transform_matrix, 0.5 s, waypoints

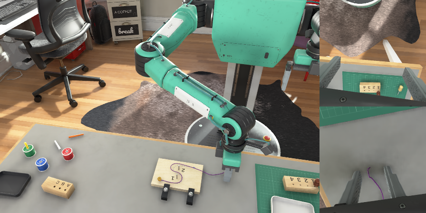R 660 -5 799, 0 -1 -100, 100 9 0, 40. L 430 182 995, 0 0 -100, 0 100 0, 110. Camera 1214 -19 1488, -73 -27 -63, -31 95 -4
right matrix: -0.093 0.996 -0.001 0.660 0.996 0.093 -0.009 -0.005 -0.009 -0.002 -1.000 0.799; gripper: 0.040
left matrix: -1.000 -0.002 -0.003 0.430 -0.002 1.000 0.000 0.182 0.003 0.000 -1.000 0.995; gripper: 0.110

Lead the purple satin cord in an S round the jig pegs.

right matrix: -0.093 0.996 0.000 0.659 0.996 0.093 -0.008 -0.005 -0.008 -0.001 -1.000 0.884
left matrix: -1.000 -0.002 -0.001 0.430 -0.002 1.000 0.001 0.182 0.001 0.001 -1.000 0.995
